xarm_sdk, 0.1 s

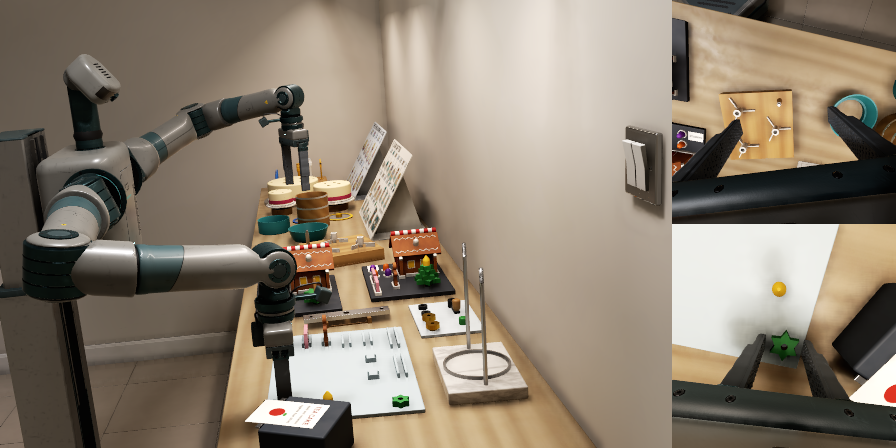R 431 -599 21, 0 0 -100, -2 -100 0, 55. L 553 449 226, 0 0 -100, -28 96 0, 128. Base. Camera 411 -1873 643, 10 97 -23, 99 -13 -8
right.set_servo_cartesian([431.0, -598.9, 21.4, 179.9, 0.2, -1.3])
right.set_gripper_position(363)
left.set_servo_cartesian([552.9, 449.4, 226.3, -179.9, -0.2, -163.9])
left.set_gripper_position(850)
base.move(0.0, 0.0, 0.0)

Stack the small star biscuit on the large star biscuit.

right.set_servo_cartesian([431.0, -599.0, 21.4, 180.0, 0.1, -1.3])
right.set_gripper_position(343)
left.set_servo_cartesian([552.8, 449.5, 226.3, -179.9, -0.2, -163.9])
base.move(0.0, 0.1, 0.0)
